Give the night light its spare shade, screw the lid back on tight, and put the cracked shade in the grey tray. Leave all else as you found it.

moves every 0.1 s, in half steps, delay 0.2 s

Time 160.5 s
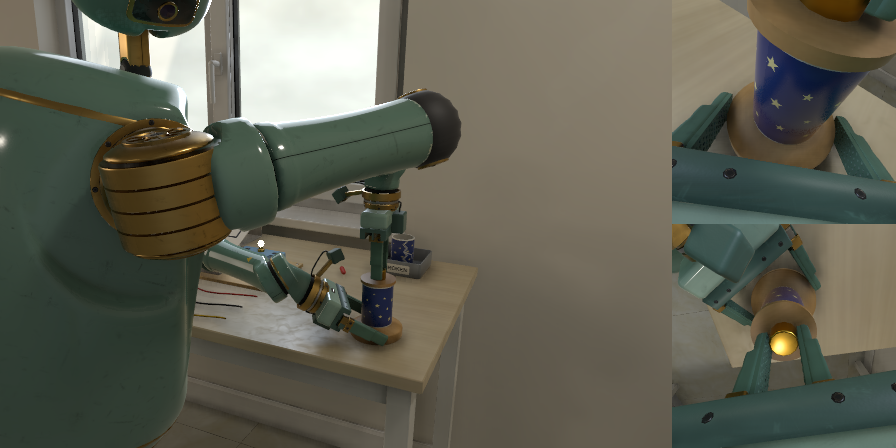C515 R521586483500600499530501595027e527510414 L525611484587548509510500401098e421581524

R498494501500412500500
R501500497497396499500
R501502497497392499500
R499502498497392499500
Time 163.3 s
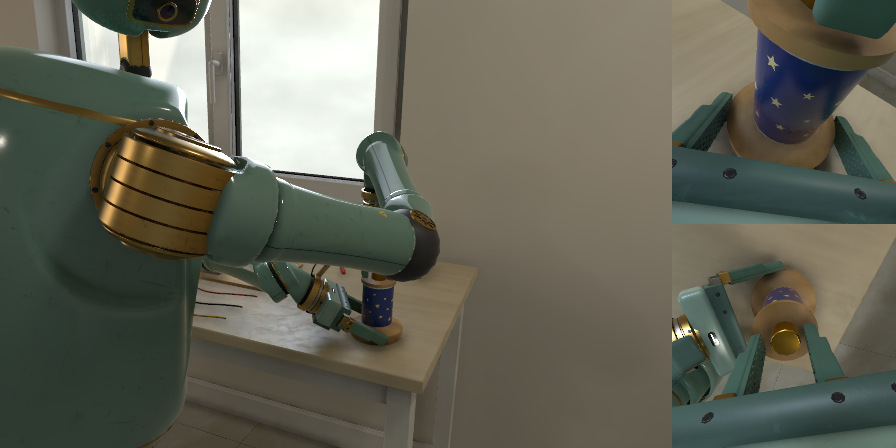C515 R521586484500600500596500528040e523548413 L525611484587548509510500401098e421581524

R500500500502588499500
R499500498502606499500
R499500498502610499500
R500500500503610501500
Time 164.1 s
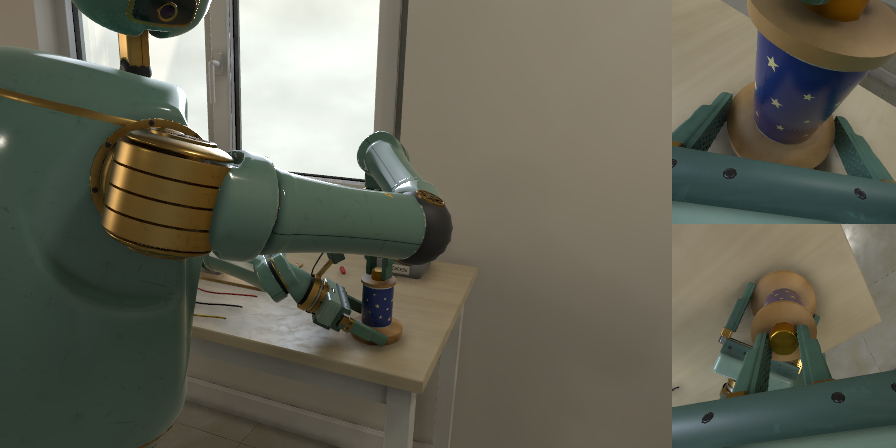C515 R521586484500600500557500418027e527539412 L525611484587548509510500400098e421581524

R500498500503610501500
R500498500503610501500
R499496498504608499500
R500496500504608499500
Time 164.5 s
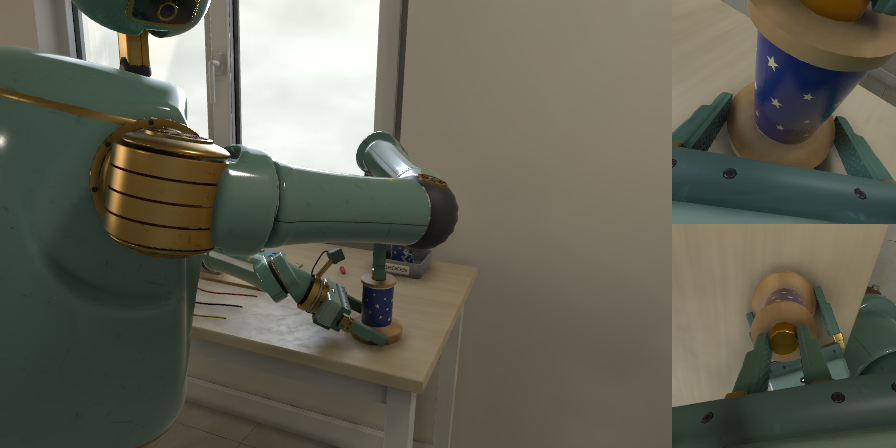C515 R521586484500600499477499403027e529533412 L525611484587548509510500400098e421580524

R500496500503610501500
R498496501503610501500
R498496501504610499500
R500496500504608499500
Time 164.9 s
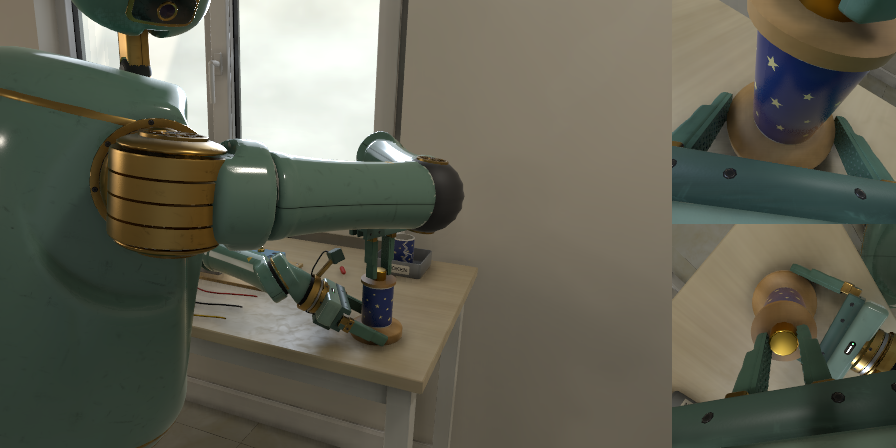C515 R521586484499600499412499452027e530528412 L525611484587548509510500400098e421581524

R500496500503608501500
R498496501502610499500
R497496499502610499500
R497496499503610501500
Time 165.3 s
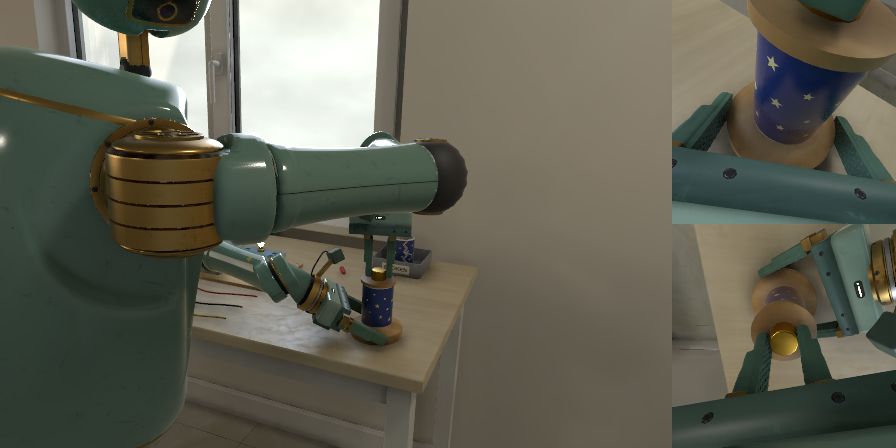C515 R521586484499600500406500533027e530522412 L525611484587548509510500400098e421581524

R498496501503610501500
R498494501503608501500
R498494501504608499500
R498494501504610499500
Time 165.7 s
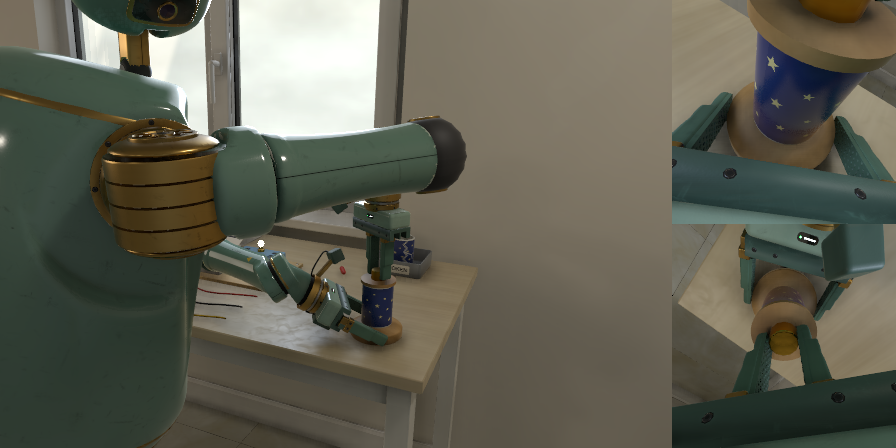C515 R521586484500600499462501592027e529515413 L525611484587548509510500401098e421581524

R497494502503602501500
R497494502503562501500
R498494501503522501500
R498494501
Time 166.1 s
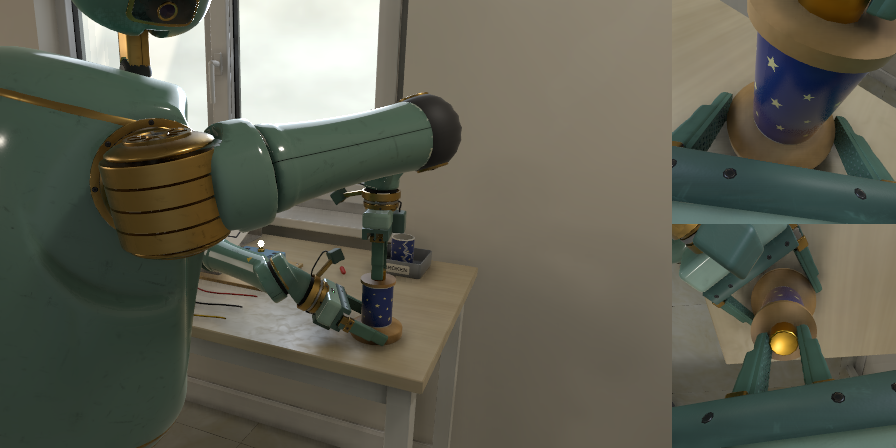C515 R521586483500600499536501593027e527510414 L525611484587548509510500401098e421581524

hold
R498494501503490501540
R498496501502452499540
R499500498499414498535
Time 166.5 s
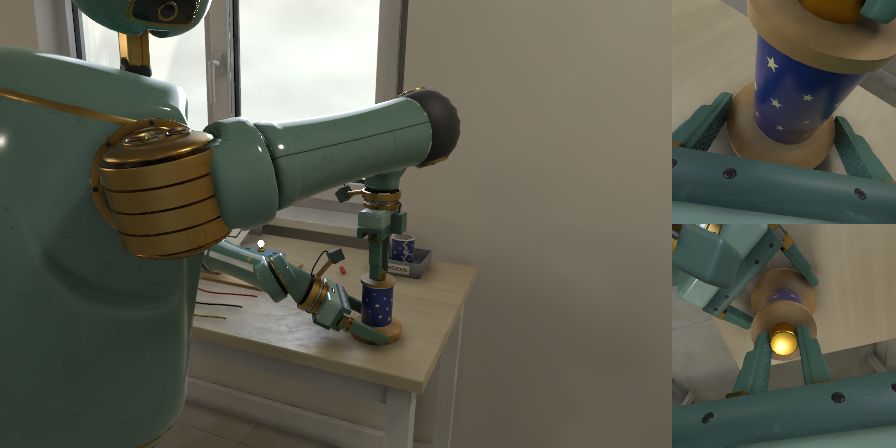C515 R521586483500600499540501592028e527510414 L525611484587548509510500401098e421581524

R499502498497396499500
R502502499497392499500
R502502499497392499500
R499504498497392499500
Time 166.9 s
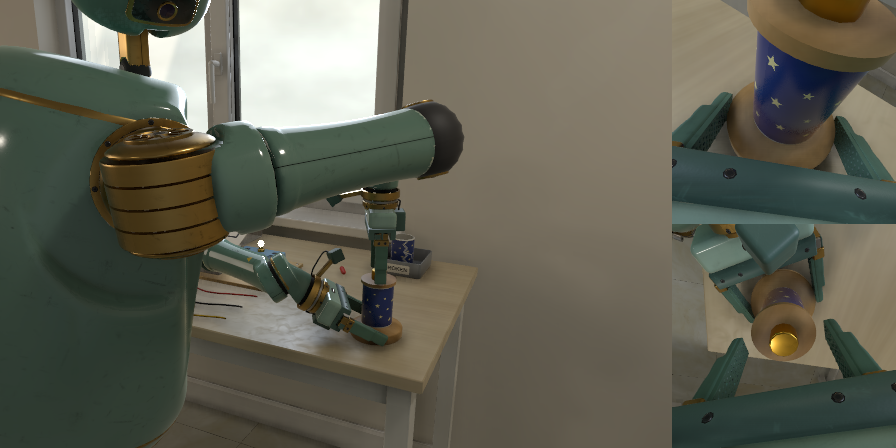C515 R521586484500600500477500597076e529516413 L525611484587548509510500401098e421581524

R499504498497394499500
R499502498498394501500
R500500500500394500500
R500502500499392498500
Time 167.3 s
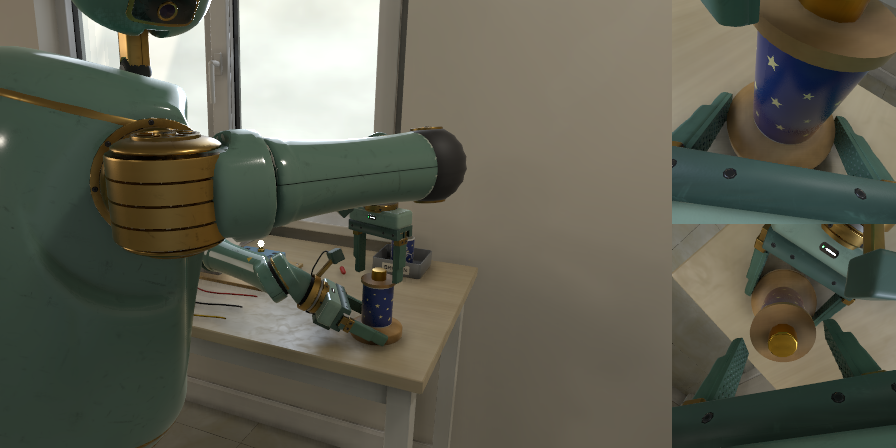C515 R521587484500600500418500558076e530522412 L525611484587548509510500401098e421581524

R499502498497392499500
R499502498497394499500
R499502498499394498500
R499502498499392498500
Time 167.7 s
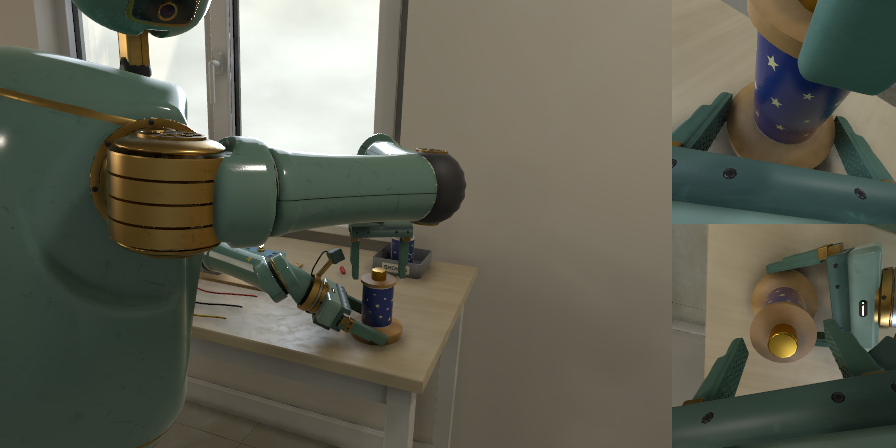C515 R521587484499600500405499470076e530529411 L525611484587548509510500401098e421581524

R499502498497392499500
R500502500497394499500
R500502500499394498500
R499502498499392498500
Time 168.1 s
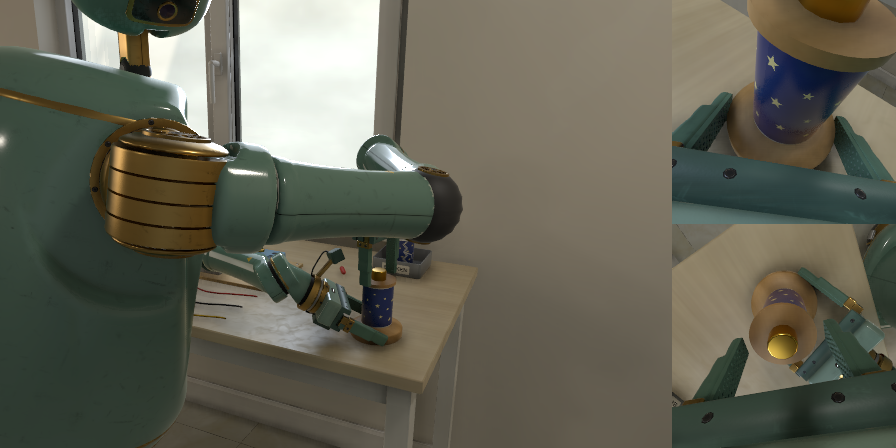C515 R521587484499600500458500409076e529535411 L525611484587548509510500401098e421581524

R499500498497392499500
R499502498497394499500
R497502499498394501500
R498502501498392501500
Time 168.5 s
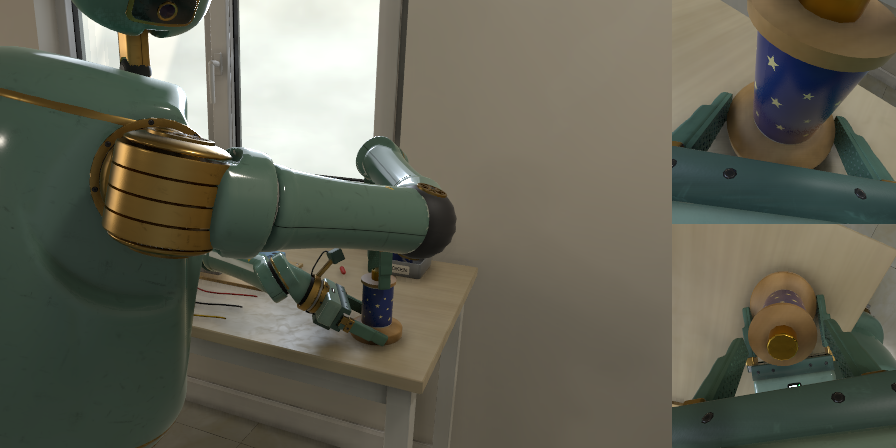C515 R521588484500600500537500407076e527540412 L525611484587548509510500401098e421581524

R500502500499392498500
R499502498499394498500
R499502498497394499500
R500502500497400499500
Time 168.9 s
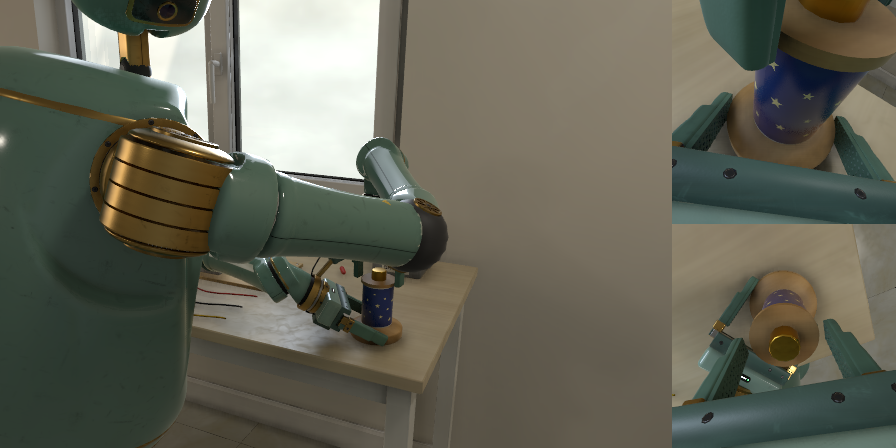C515 R521588484500600500593500464076e525545412 L525611484587548509510500401098e421581524

R500500500500438500500
R499500498500486500480
R499498498500542500500
R500498500503588501500
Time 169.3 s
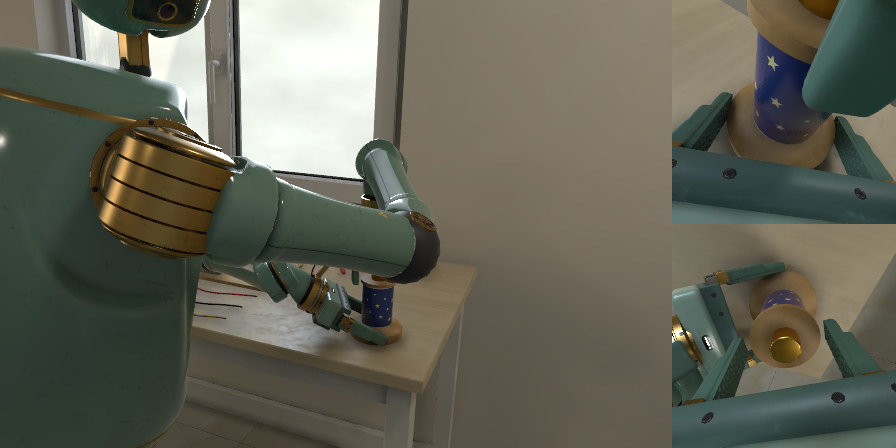C515 R521589484500600500598500521076e524548412 L525611484587548509510500401098e421581524

R498498501503608501500e509486496
R497498499502610499500
R499496498502608499500
R500496500503608501500
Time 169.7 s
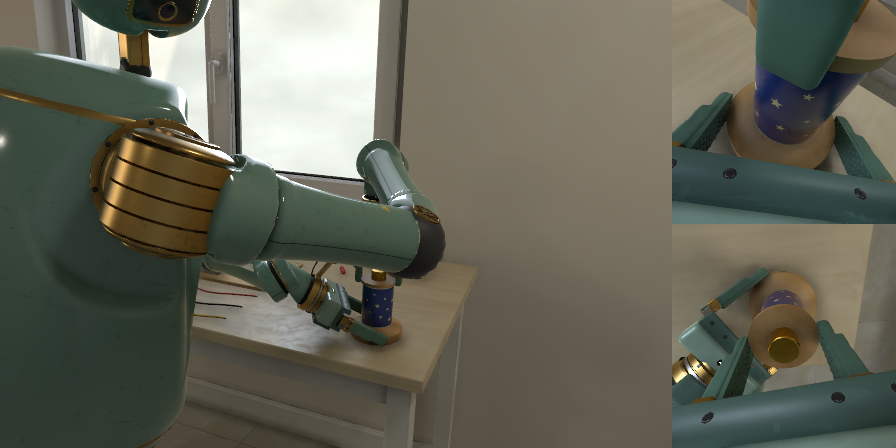C515 R521589484500600500590500457064e526544412 L525611484587549509510500400098e421581524

R500496500503608501500
R500496500504608499500
R500496500504610499500
R500496500504610499500
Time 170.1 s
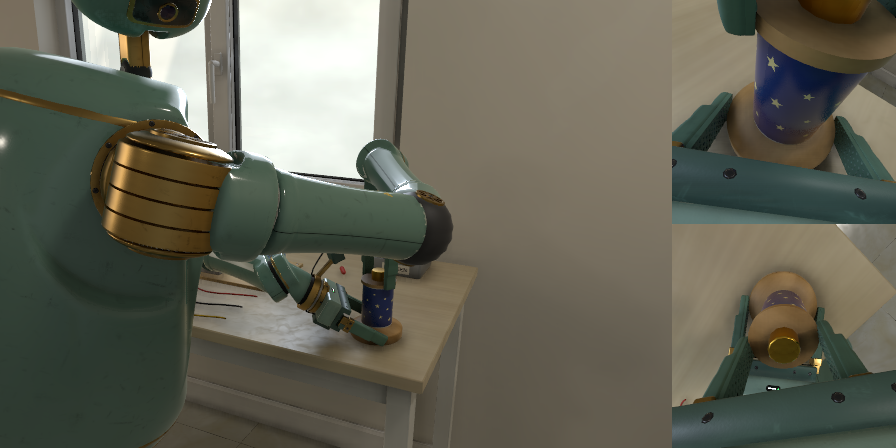C515 R521589484500600499530499405063e528539412 L525611484587548509510501400098e421581524

R500496500504608499500
R500496500504608499500
R500496500504608499500
R501496502503608498500
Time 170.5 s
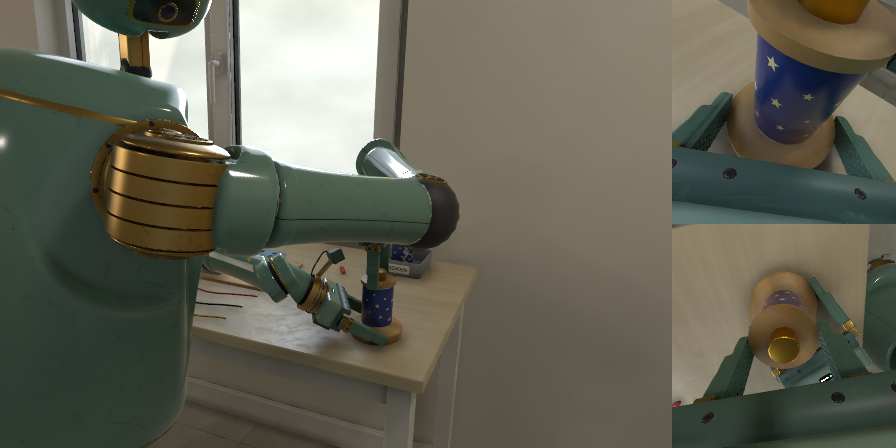C515 R521589483499600499449499414063e529533412 L525611484587548509510501400098e421581524

R501496502503608498500
R500496500505608497500
R500496500505608497500
R500496500503608498500
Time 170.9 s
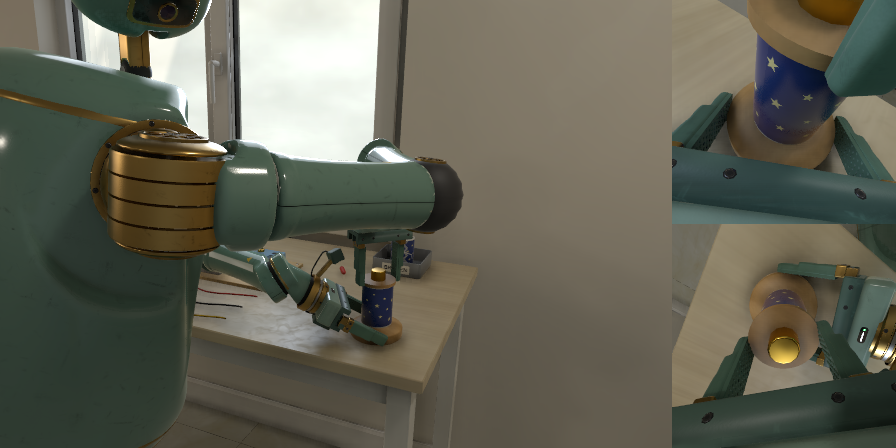C515 R521589484499600499402498479063e530528412 L525611484587548509510501400098e421581524

R500496500502608499500
R500496500502600499500
R500496500501562497500
R500496500501524497500
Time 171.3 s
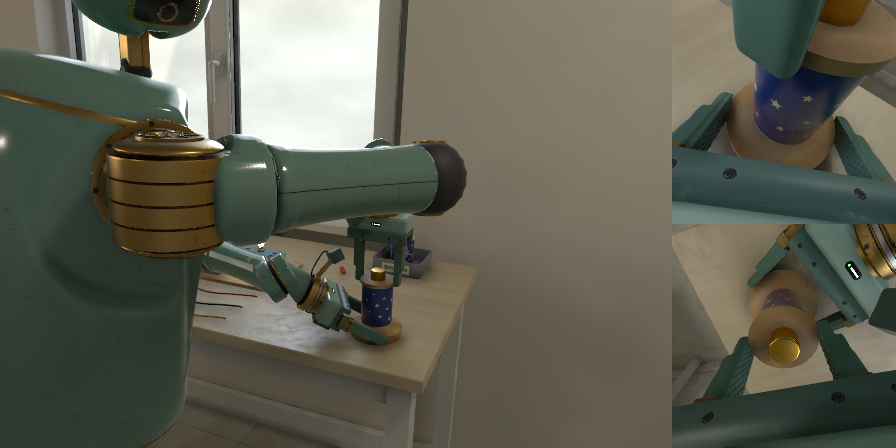C515 R521589484499600500418499557063e530523412 L525611484587548509510500400098e421581525

hold
hold
hold
hold
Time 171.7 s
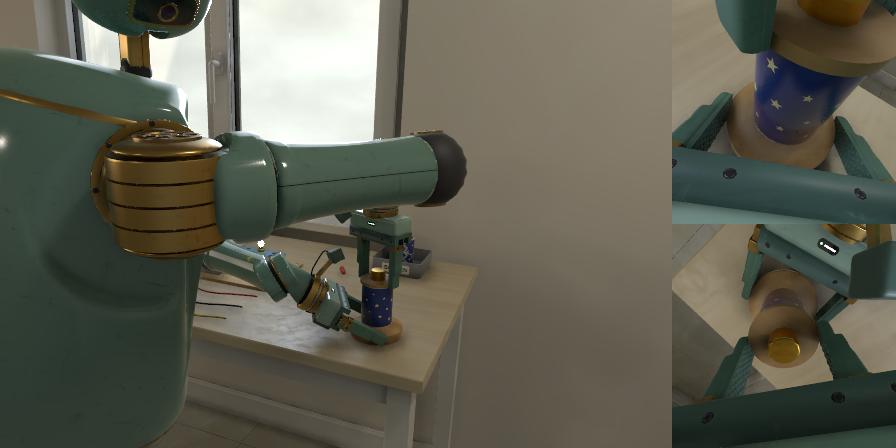C515 R521589484500600500429500571063e530522412 L526611484587548507509500400098e421580525

R500494500
R500492500
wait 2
R498492501500534500500
R498492501501560502500
R498492501502544499500
R497492499502518499500
hold
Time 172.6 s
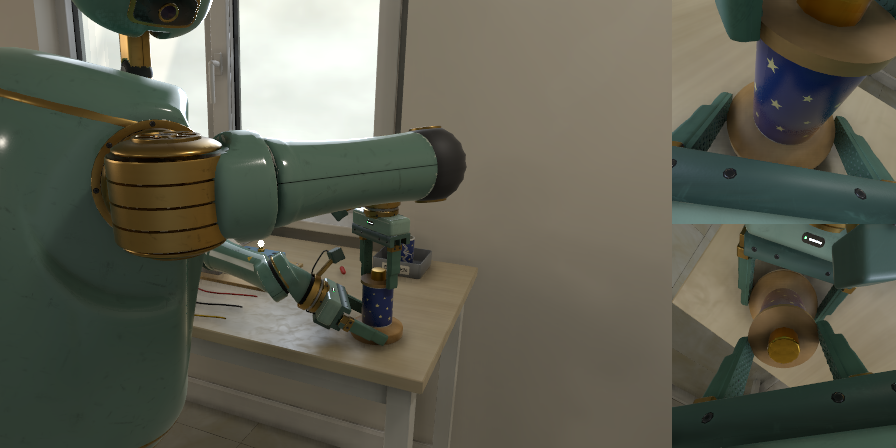C515 R521589484500600500449500586064e529520412 L526611484587548507508499400098e421580525

hold
R500494500500506500511 L500502500501494502512
hold
hold
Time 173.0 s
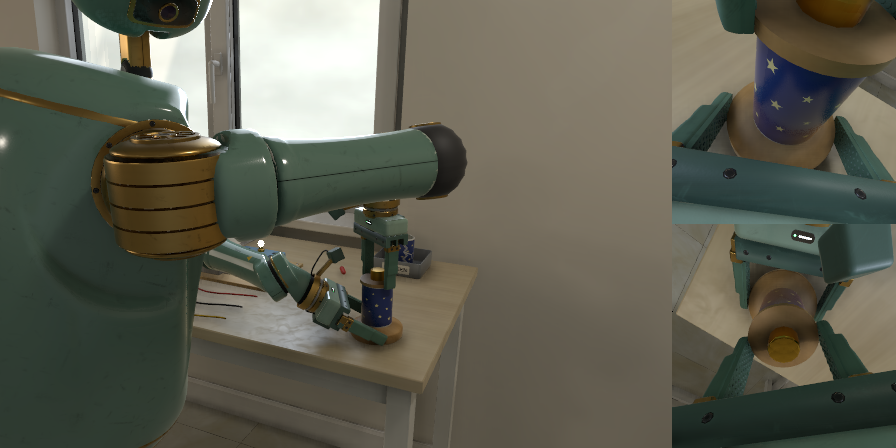C515 R521589484500600500451500587063e529520412 L526611484588548506508499400098e421580525

hold
R499498498 L498498501
R497488499 L493494500
R497476499 L487490499
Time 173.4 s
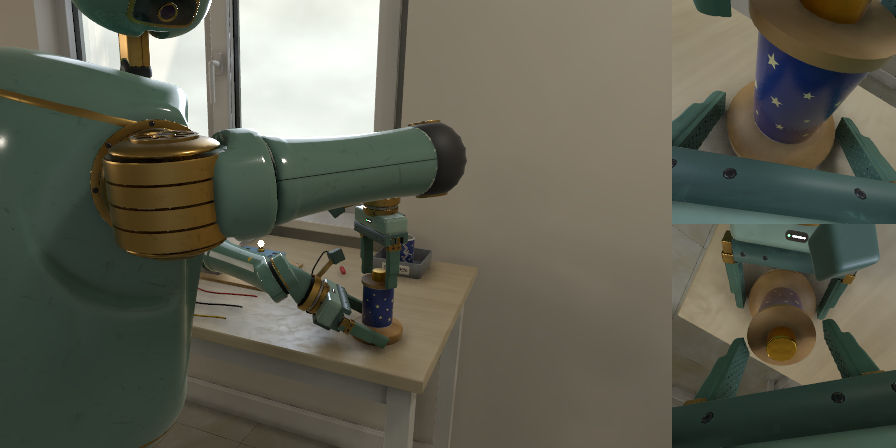C515 R521588484500600500453500588075e529519412 L526612484587548508510500400110e421581524

R499460498503500501500 L479482497
R499448498506500498500 L469476497
R497450495514500493500 L459472496501500504500
R494458492521500488500 L451468494499500510500
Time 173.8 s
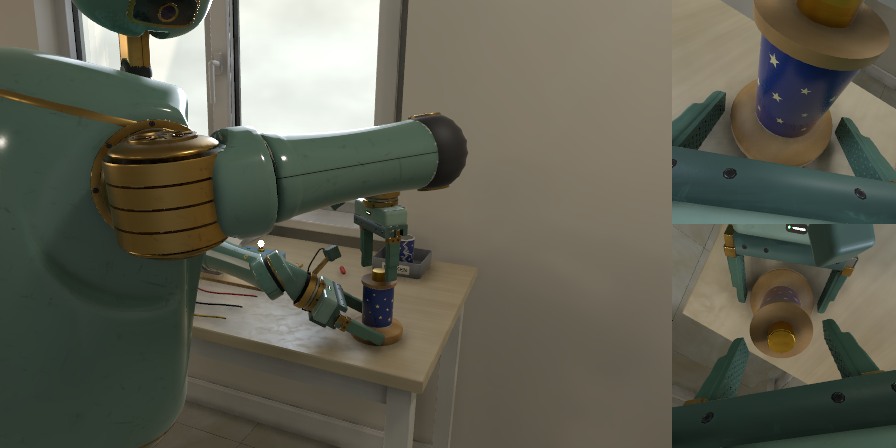C515 R521582484501600502453499588075e530514411 L522609483587548509510500400110e418580526

R495462489529500486500 L443464494498500516500
R493466490532498483500 L438462493497500521500
R493468490532498483500 L438464493498500523500
R493466490533500485500 L442466496500500522500
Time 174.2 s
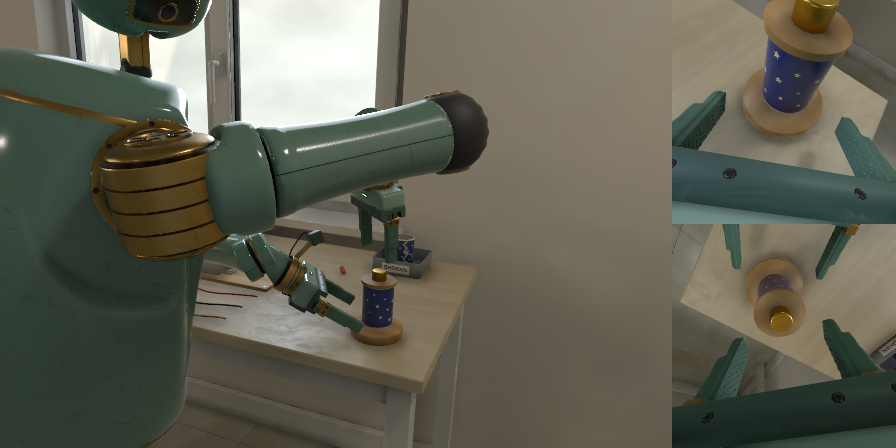C515 R520573482510598520452487587075e535509400 L510602482582556508510500400110e414578529

R495466489533500485500 L456474496499500517500
R495468489531500484500 L471484496498500511500
R494476492523500487500 L487492499
R496484493514500493500
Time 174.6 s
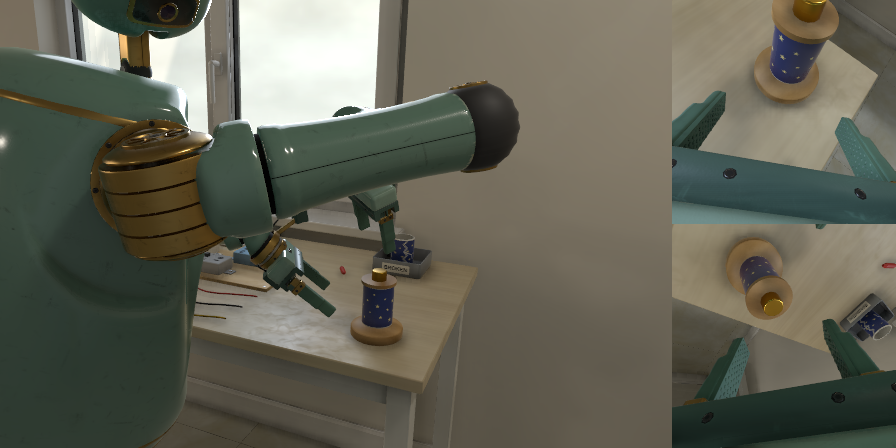C515 R519566480521588543450472582075e538507389 L499595481574567507509500400110e413577530

R498492497508500497500 L500500500
hold
hold
hold
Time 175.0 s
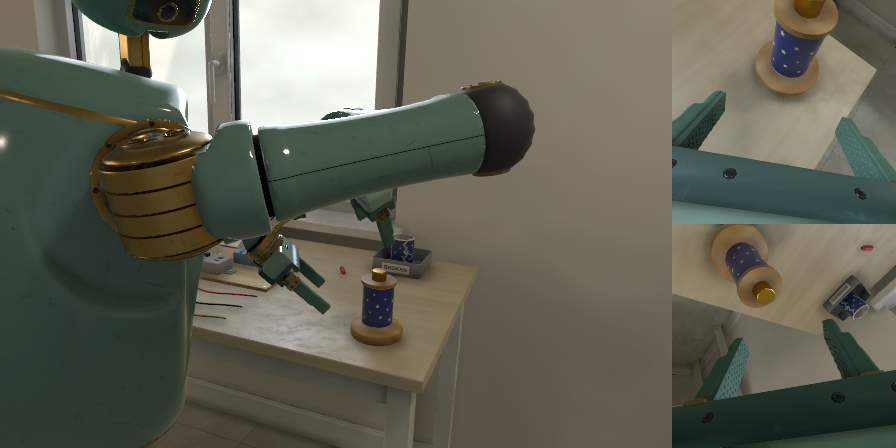C515 R518563479525582552448466579075e539507387 L498595481573568507510500400110e413577530

hold
hold
R499502498
hold
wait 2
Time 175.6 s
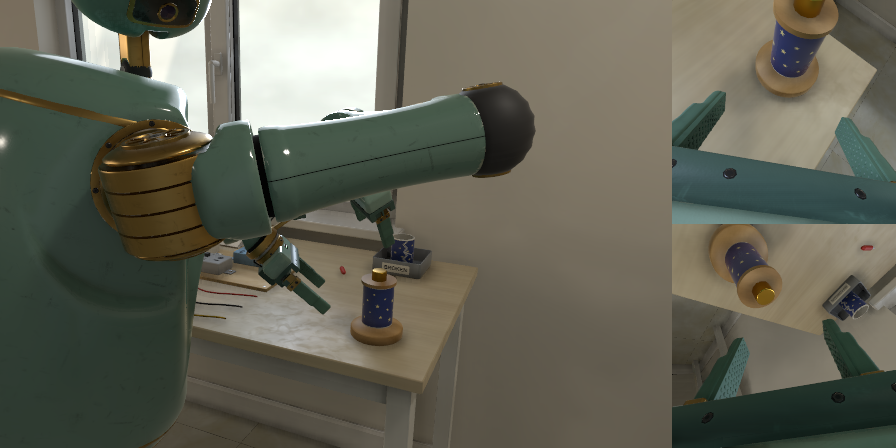C515 R518563478525582551448467579075e539508387 L498595481573568507510500400110e413577530

hold
hold
hold
hold
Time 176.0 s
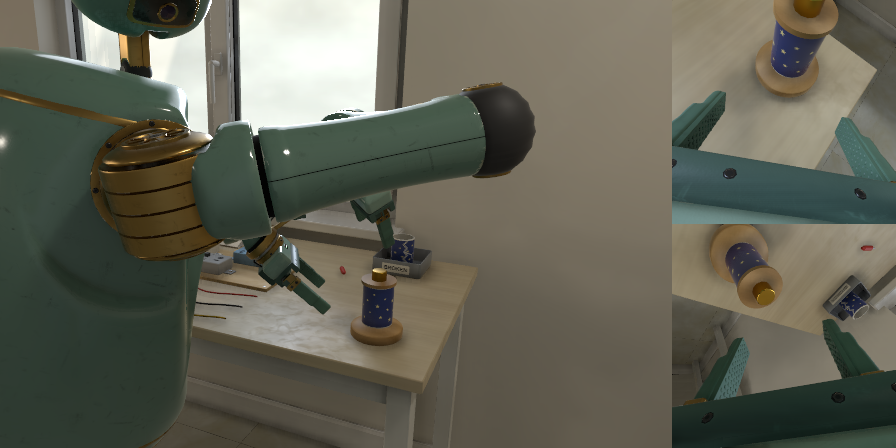C515 R518563478525582551448467579075e539508387 L498595481573568507510500400110e413577530

hold
hold
hold
hold
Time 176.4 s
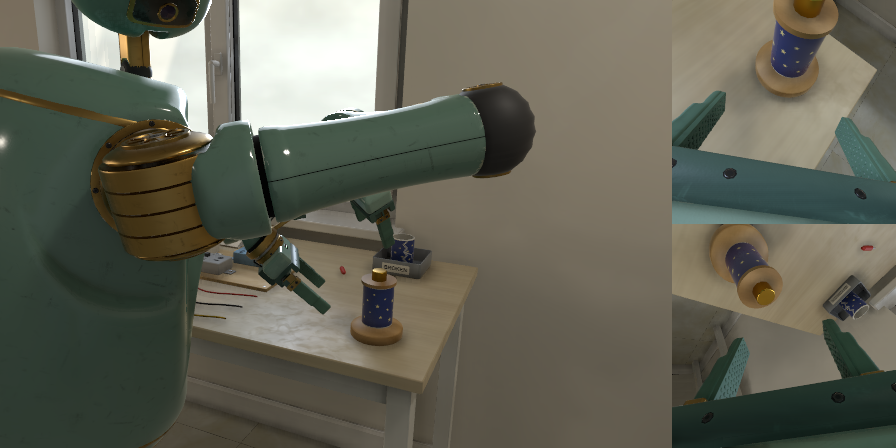C515 R518563478525582551448467579075e539508387 L498595481573568507510500400110e413577530

done
